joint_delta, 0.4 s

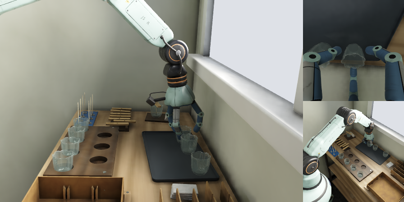R joints -8 53 72 -4 36 -55, 642 85 45, 19 1 -98, 41 91 8, 61, tips 0 -39 146, 33 19 147, -33 19 147. Torso joints 282. Base. Camera 475 -847 390, 6 96 -26, 100 -5 4

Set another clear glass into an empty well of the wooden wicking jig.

R500499503500497500490t500504500i496497500m505497500
